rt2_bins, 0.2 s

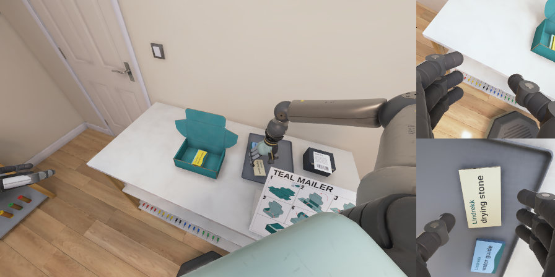R 457 -435 874, 0 3 -100, 38 92 3, 69, tips 0 -44 145, 23 43 147, 0 43 146, -23 43 147. L 496 348 1147, 63 -37 -68, -37 -92 16, 50, tips 0 35 145, 23 -33 147, 0 -33 147, -23 -33 147. Base. Head -20 47. Camera 127 -28 1527, 64 -23 -73, -34 -94 0

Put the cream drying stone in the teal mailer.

0 127 124 118 128 128 129 113 128 128 128 128 128 128 128 128 128 128 128 128 129 128 128 128 128 128 154 128 128 128 128 128 128 128 128 128 128 128 128 128 128 128 128 128
